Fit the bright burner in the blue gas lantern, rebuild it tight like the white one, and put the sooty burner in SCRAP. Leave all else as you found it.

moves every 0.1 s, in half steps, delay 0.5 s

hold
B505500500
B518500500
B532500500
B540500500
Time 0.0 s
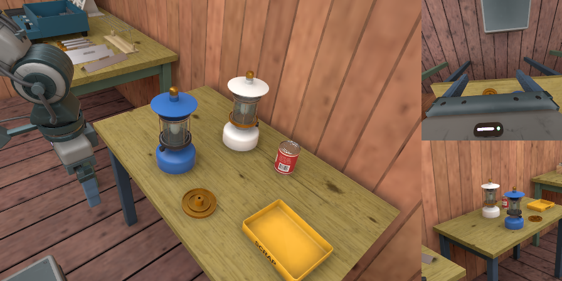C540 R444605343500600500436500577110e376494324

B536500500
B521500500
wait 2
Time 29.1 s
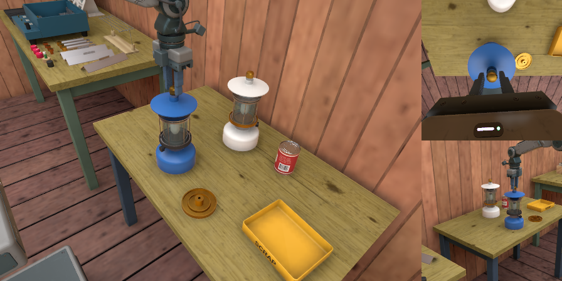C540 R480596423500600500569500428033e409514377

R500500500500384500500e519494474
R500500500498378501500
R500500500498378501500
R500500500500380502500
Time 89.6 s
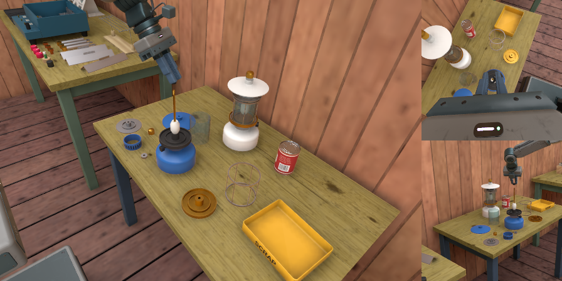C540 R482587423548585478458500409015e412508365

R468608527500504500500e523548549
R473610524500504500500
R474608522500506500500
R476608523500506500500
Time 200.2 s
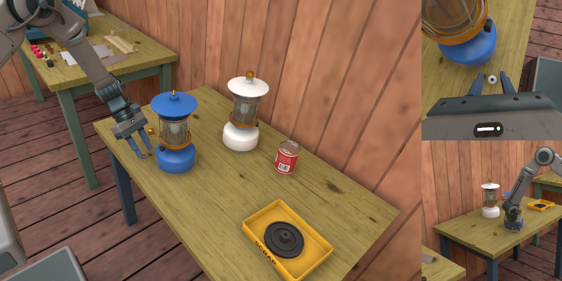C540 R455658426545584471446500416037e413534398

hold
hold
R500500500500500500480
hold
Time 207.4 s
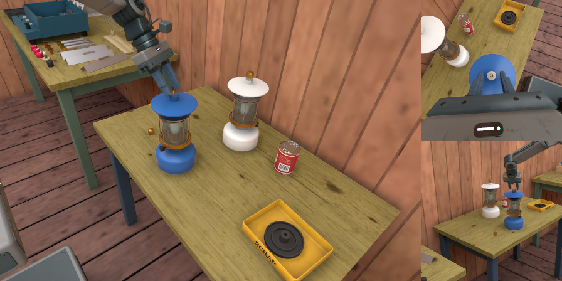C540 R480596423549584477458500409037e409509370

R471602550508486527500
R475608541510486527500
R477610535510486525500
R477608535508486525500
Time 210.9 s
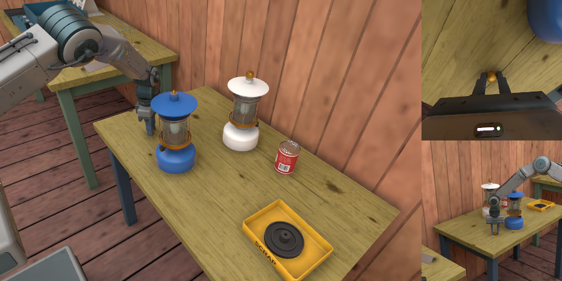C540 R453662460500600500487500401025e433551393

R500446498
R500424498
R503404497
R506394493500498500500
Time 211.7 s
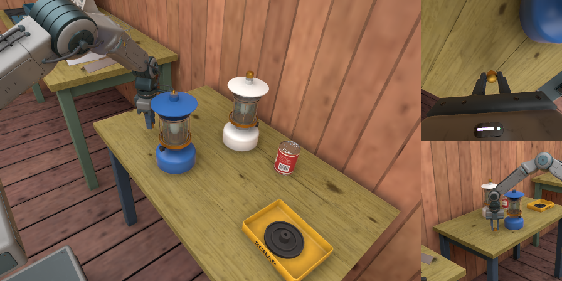C540 R453654460500600500487500401025e432545390

R534404457500468500500
R534406455500466500500
R536408449500464500500
R538414448498464501500
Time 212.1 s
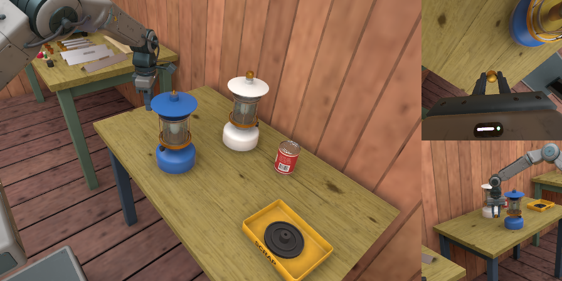C540 R455630457500600500494500400025e429533382

R543418443498466501500
R546424440500466500500
R549432436500466500500
R548440434500468500500
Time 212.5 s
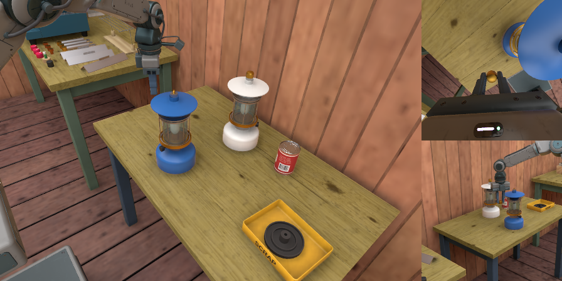C540 R461612450500600500514500401025e429524371

R540458446500474502500
R529472458500480500500
R517492475
R510506486498496500500
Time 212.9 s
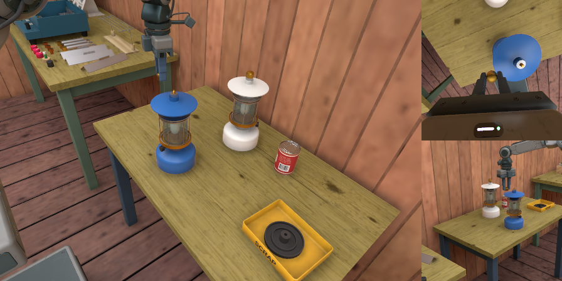C540 R471592437500600500542500409025e429518361

R505514495
R502516500
R498514500
R498512500
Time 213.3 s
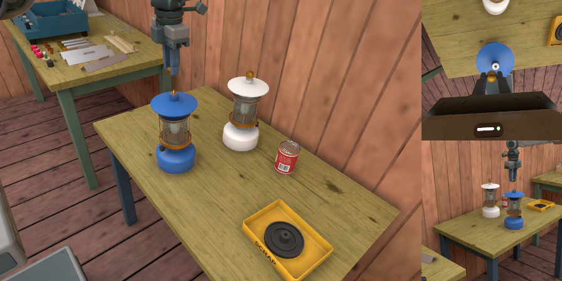C540 R479582426500600500558500418025e430516353

R500508500
hold
hold
hold
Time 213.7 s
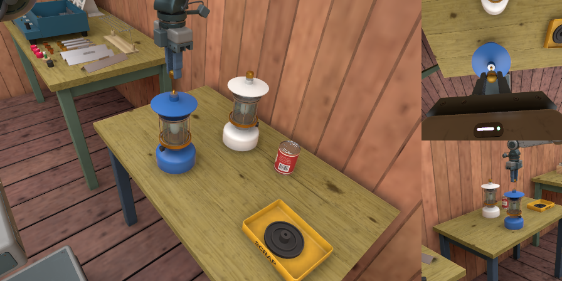C540 R481584423500600499561499420025e431516352

hold
R500512500
R500526500
R500534500
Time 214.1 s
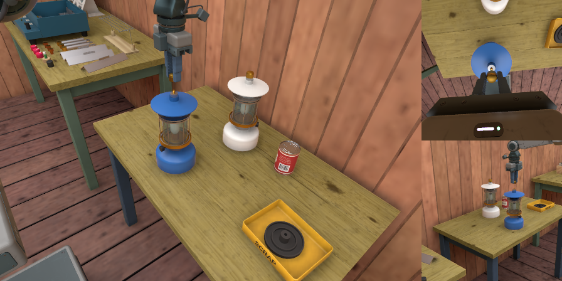C540 R481586423500600499561499420025e431516352

R500532500
R500520500
hold
hold
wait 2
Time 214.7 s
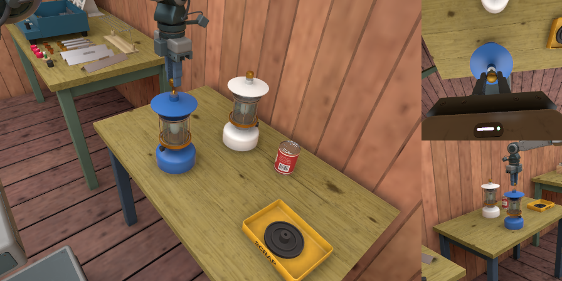C540 R481590424500600499561499420025e432517352

hold
R500504500
R500508500
R500510500
R500510500
R500510500
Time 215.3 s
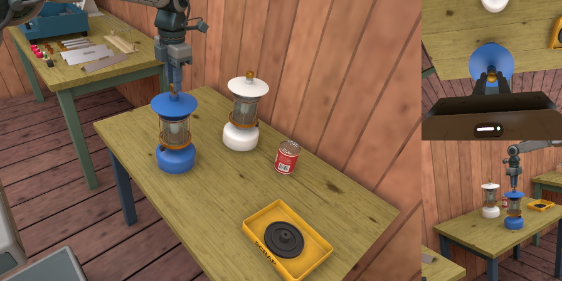C540 R481593424500600499561499420025e432518352

R500498500
hold
hold
hold
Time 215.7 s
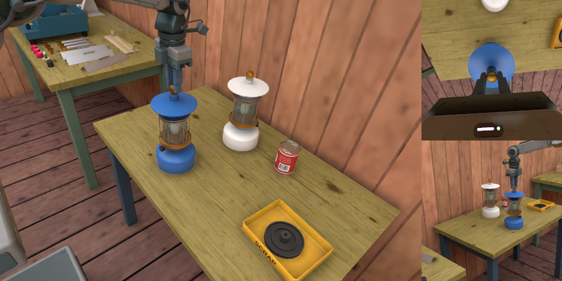C540 R481595424500600499560499420025e433518352

hold
hold
R500502500500548500504
R500502500500598500500
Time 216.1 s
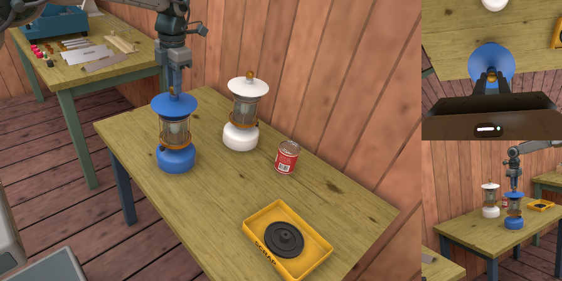C540 R481595423500600499560499420025e433518352

R500500500500620498500
R500498500500620498500
R500498500500622498500
R500498500500622498500
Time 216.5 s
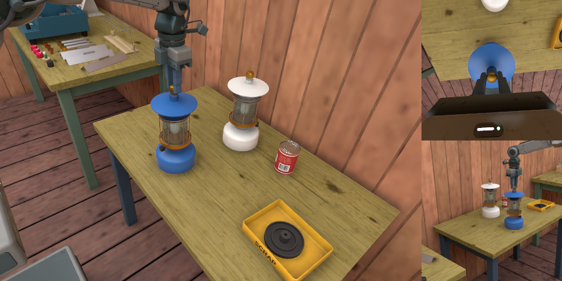C540 R481595424500600499558500419025e433518352

R500498500500620498500
R502498500500620498500
R502498500500622498500
R502498500500622498500
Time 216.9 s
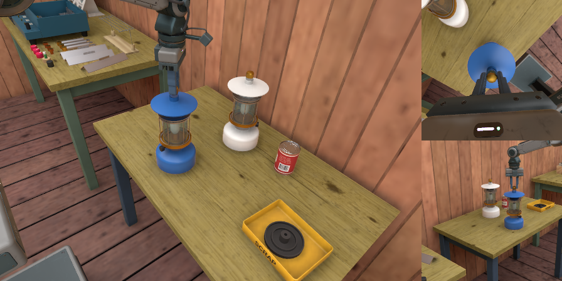C540 R481595423499600499476499403025e429516356

R502498500501622496500
R502498500501620496500
R502498500500620498500
R504498501500622498500
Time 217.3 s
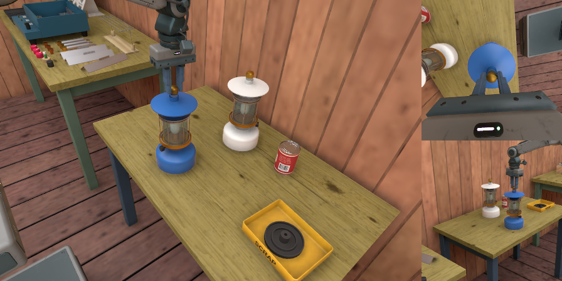C540 R480596423499600500410499457025e424514360

R504498501499622498500
R502498500499622498500
R502498499499622496500
R502498499499620496500
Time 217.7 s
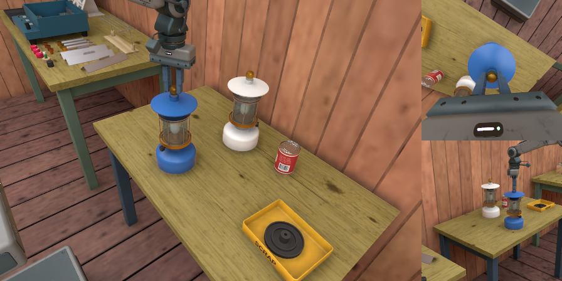C540 R480596423499600500409499542025e420513364

R502498499500620498500
R502498499500622498500
R502498499500622498500
R502498499500620498500
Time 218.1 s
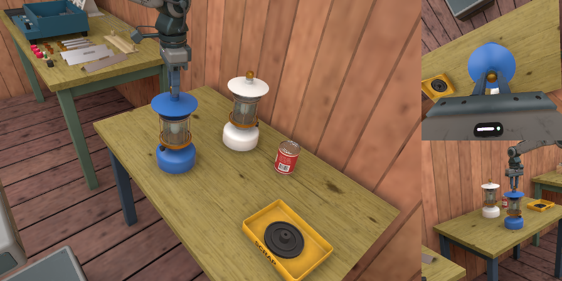C540 R480596424499600500475499597025e417513369

R502498499500620498500
R502498499500622498500
R500496498500622498500
R500496498500622498500
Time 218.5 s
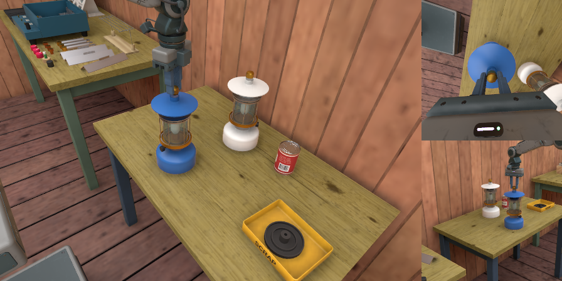C540 R480596424500600500559500581025e413513373

R500496498500622498500
R500496498500612498500
R500496500500572498500
hold
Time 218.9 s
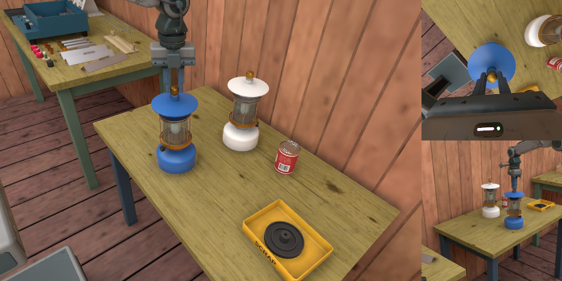C540 R481596424500600500600500506024e409514378

R498496500499504498500
hold
hold
R500498500500500500500
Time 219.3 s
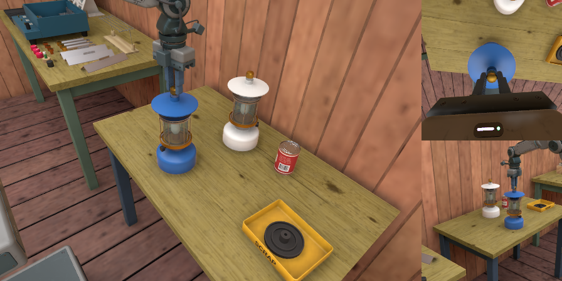C540 R481596424499600500572501431025e406516383

hold
R498498500
hold
R500498500
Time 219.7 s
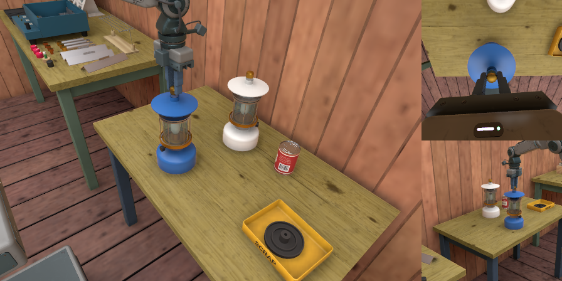C540 R481596424500600500568500427024e406516384

hold
hold
hold
hold
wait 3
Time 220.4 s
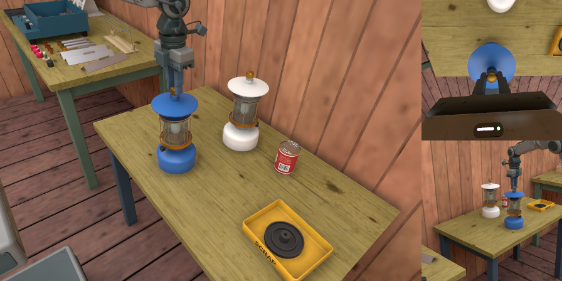C540 R481596424499600500568501427024e406516384

hold
R500500500500500500510
R500500500500500500508
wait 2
R500500498499478498500
R498498500499432498500
R498496500500394500500
R500498498500380502500
R500500498498380501500
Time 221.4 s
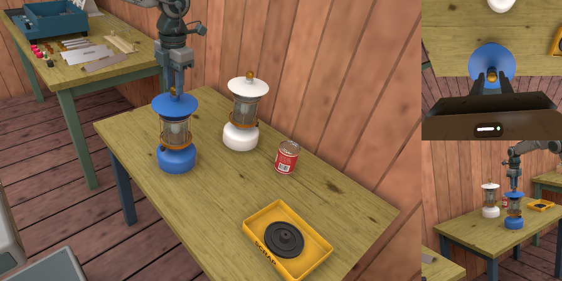C540 R481596424499600500568501427032e406516384

R500500500498380500500
R500500500500378500500
R500500500500378502500
R500500500500380502500
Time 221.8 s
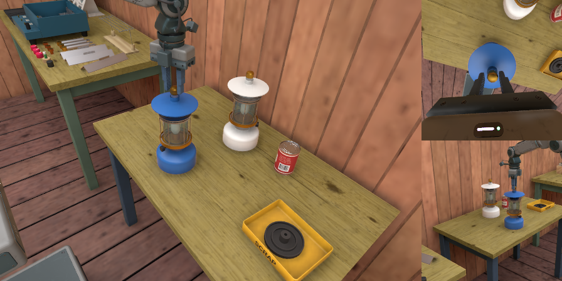C540 R480596424500600500593500462032e407515381

R500500502500380502500
R500500500500378500500
R500500500500378500500
R500500500498380501500
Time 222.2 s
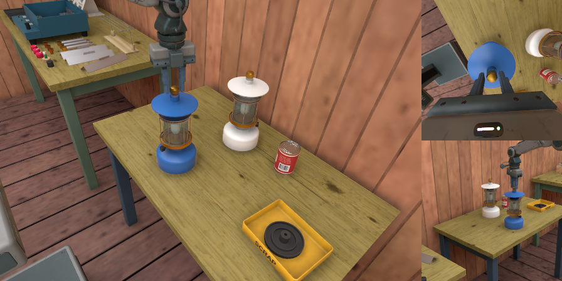C540 R481596424501600500593499537032e410513376

R500498500498380501500
R500500500500378500500
R500500498500378500500
R500500500500380500500
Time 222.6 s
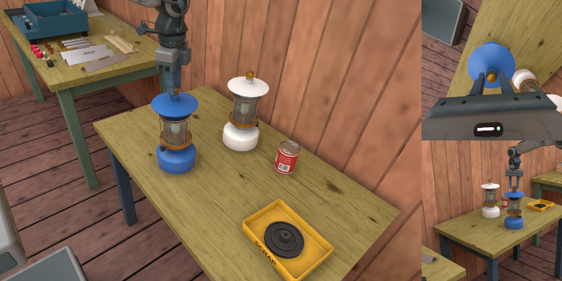C540 R481596424500600500530500595032e414513372

R500500502498380501500
R500500500498378501500
R500500500500378500500
R500500498500380500500
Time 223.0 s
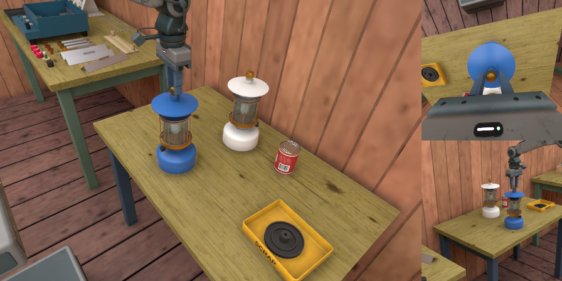C540 R481596424500600500436500577032e418513367

R499500498500380500500
R500502500500378502500
R500500500500378502500
R500500500500380500500
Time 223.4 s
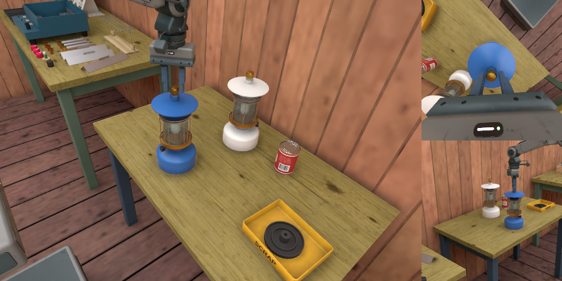C540 R481596424500600500400500500032e421513364

R500500500500380500500
R500500502500378500500
R500500502500378500500
R498500500500402500487
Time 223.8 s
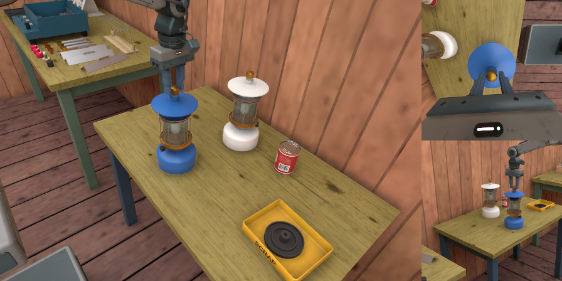C540 R481596423500600500437500423032e425514359

R500500498500448500500
R500500500
hold
R500500502500522500500
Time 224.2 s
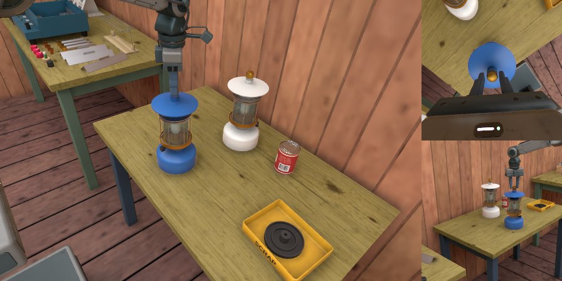C540 R481595424500600500520500402032e430516355

R500500502500568500495
R500500502500606500500
R500500502500620500500
R500500502500622500500
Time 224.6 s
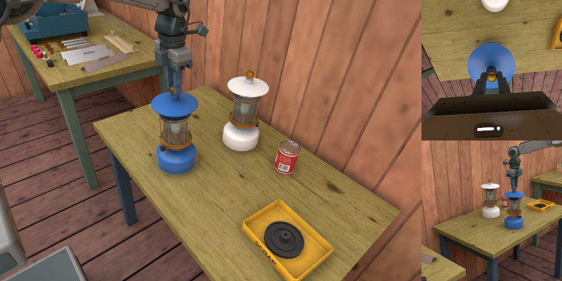C540 R481595423500600500561500420024e432517353

R500500502500622500500
R500500502500622498500
R500500502500622498500
R500500502500622498500
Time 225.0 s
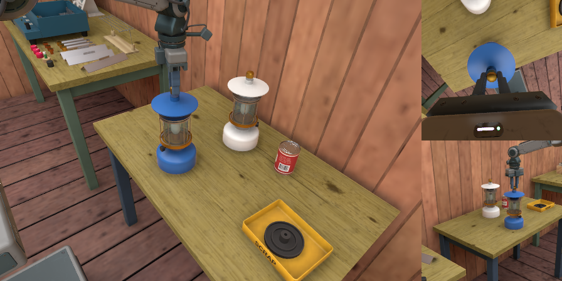C540 R481595423500600500523500403024e430516355

R500500502500622498500
R500500500500622498500
R500500500500620498500
R500500500500620498500
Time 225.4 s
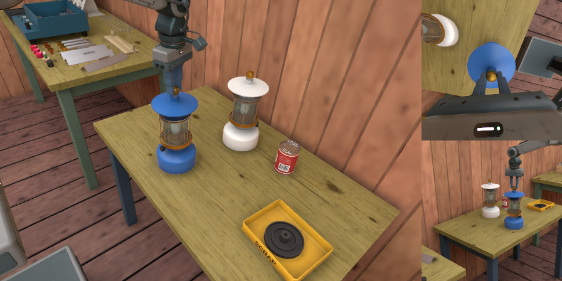C540 R481596423499600500448500415024e425514359

R500500500500622498500
R500500500500622498500
R500500500500622498500
R500500500500620498500
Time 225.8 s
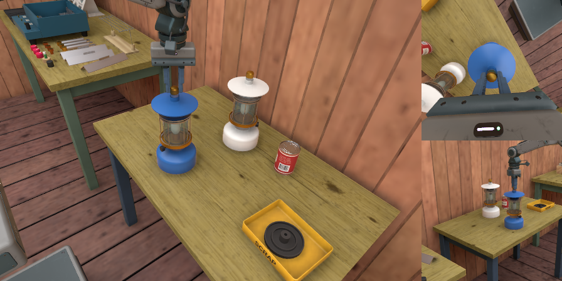C540 R481596423499600500400499497024e421513364

R500500500499620498500
R498500500499622498500
R498500500500622498500
R500498500500620498500
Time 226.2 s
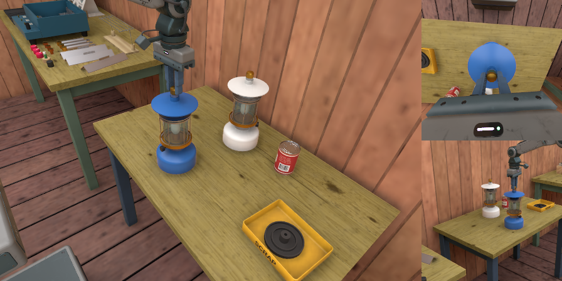C540 R481596424499600500434499576024e418513368

R500498502500620500500
R500498502500622498500
R500498502500622498500
R500498500500622498500
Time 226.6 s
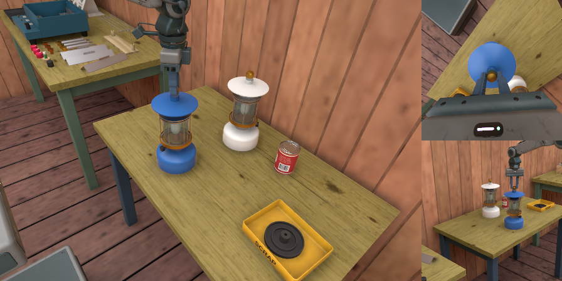C540 R481596423500600501517499599024e414513372

R500498500502620499500
R500498502501620496500e485504517
R500498500501622496500
R500498500500600498500
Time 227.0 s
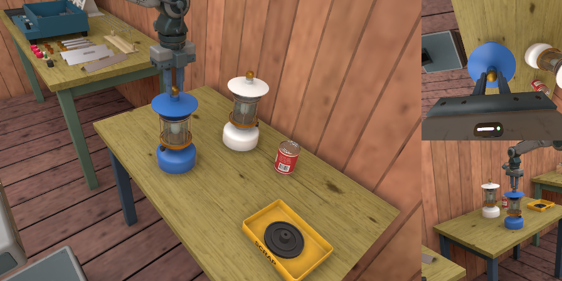C540 R481596423500600500587500550024e410514377

R500498500500552498500
hold
hold
R500498500499500498510
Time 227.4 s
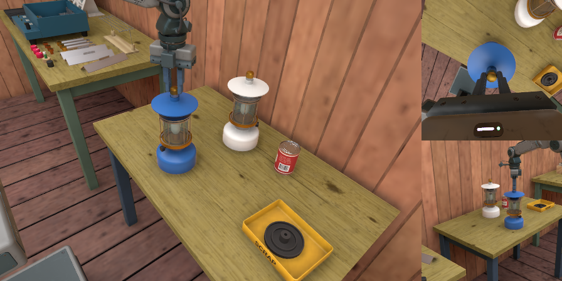C540 R481596423499600500597501475024e407515381

R500498500499500498509
R500498500500494498500
R500500500500456500500
R500502498500410502500
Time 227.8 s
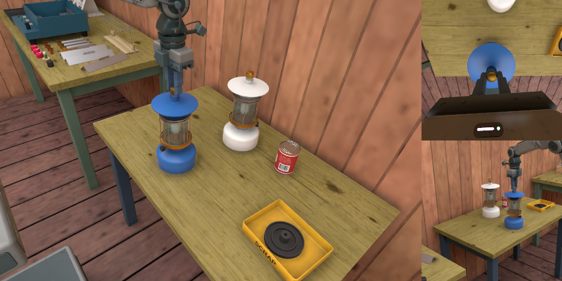C540 R481596423499600500569501427024e406516384

R502500500498386501500
R502500500500380500500
R500500500500378500500
R499500498500378502500
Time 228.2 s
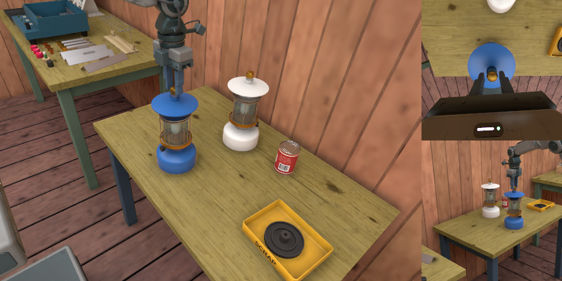C540 R480596424500600500570500428033e405516383

R500500500498380501500
R500500500500380500500
R500500500500378500500
R500500498500378502500
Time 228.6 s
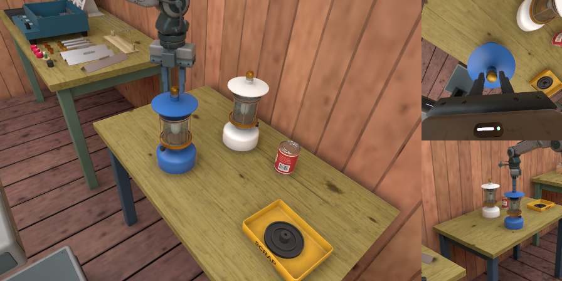C540 R481596424500600500600500494033e408514379

R500500500498380501500
R500500500498380500500
R500500500500378500500
R500500500500378502500
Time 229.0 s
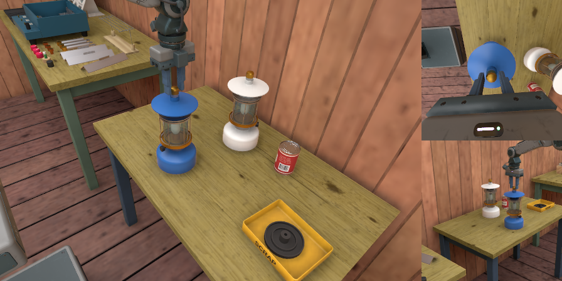C540 R481596424500600500568500573033e412513374

R500500500500380502500
R500500500500380502500
R500500500500378500500
R500500500500378500500
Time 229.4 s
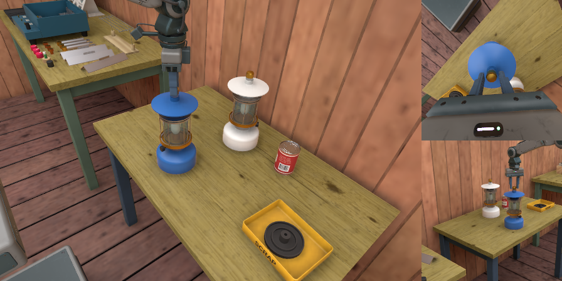C540 R481596424500600500486500599033e415513370

R498500500498380500500
R500502500498380500500
R500502502500378502500
R500500500500378502500
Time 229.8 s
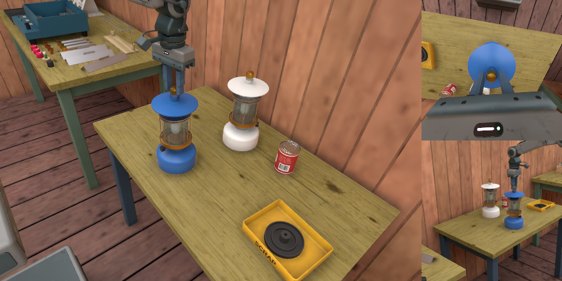C540 R481596424500600500415499552033e419513366

R500498500500380500500
R498500500500380500500
R500500500500378500500
R500500500500378500500
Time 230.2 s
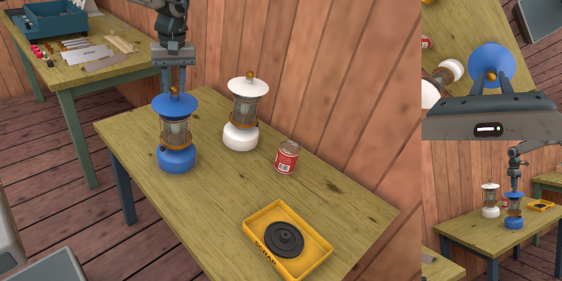C540 R481596424500600500405500468033e423514362

R500500500500380502500
R500502500500386502486
R500500500500424500500
R498500501500468500500
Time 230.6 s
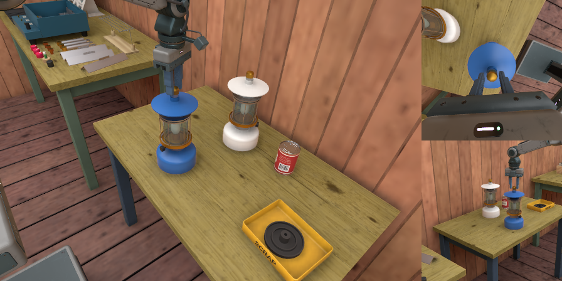C540 R480596424500600500465500406033e427515358

hold
R500500502500506500494
R498500500500546500500
R498500501500590500500
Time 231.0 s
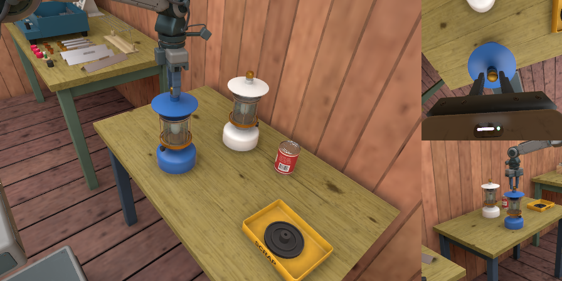C540 R481596424500600500540500408033e431517354

R498500501500616500500
R498500501500622498500
R498498501500624498500
R500498502500622500500
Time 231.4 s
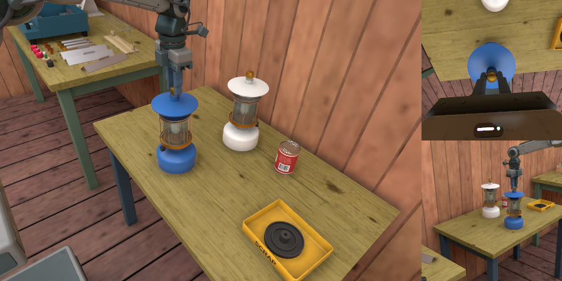C540 R481596423500600500560500420025e432518353

R500498502500622500500
R498498501500622498500
R500498502500624498500
R500498502500624498500
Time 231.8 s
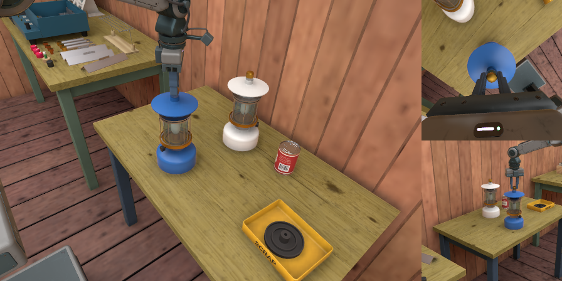C540 R481596423500600500490500401025e428516357

R500498502500622498500
R500498502500622498500
R500498500500622498500
R500498500500622498500
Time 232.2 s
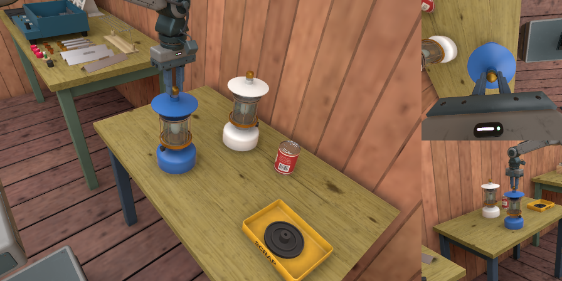C540 R481596423499600500423499436025e424514361

R500498502500622498500
R500498502500620498500
R500498500499620498500
R500498500499622498500
